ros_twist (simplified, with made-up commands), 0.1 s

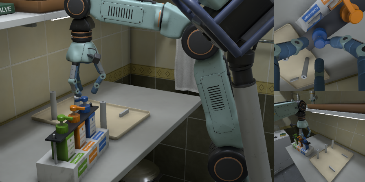R 419 -50 1056, 0 0 -100, 99 10 0, 41, tips 0 -28 146, 24 14 146, -25 14 146. Base. Camera 207 1044 1428, 5 -95 -32, -100 -5 0

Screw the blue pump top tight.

twist: {linear: {x: 0.000, y: 0.000, z: 0.000}, angular: {x: 0.01, y: -0.01, z: 2.02}}
gripper: {position: 0.041}
thumb: {thumb_x: 0.000, thumb_y: 0.000, thumb_z: 0.000}
index: {index_x: 0.000, index_y: 0.000, index_z: 0.000}
middle: {middle_x: 0.000, middle_y: 0.000, middle_z: 0.000}
cmd_vel: {linear: {x: 0.000, y: 0.000}, angular: {z: 0.00}}
